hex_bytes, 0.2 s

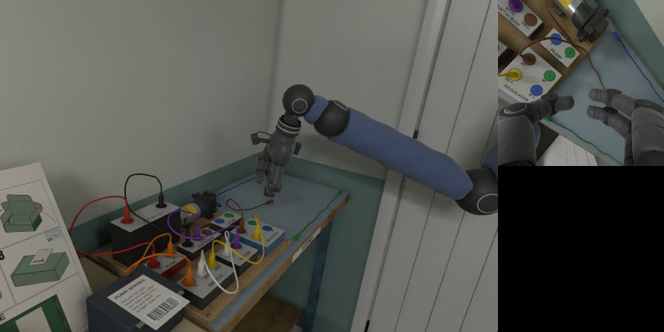R 76 360 869, -20 96 21, -10 -24 97, 20, tips 0 -22 158, 15 21 160, -15 21 160. Base. Camera 1304, 3 33 94, 100 -8 0

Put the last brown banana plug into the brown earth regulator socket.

71DA038F78A974B5B4DD3800800800800800800800800800800800800
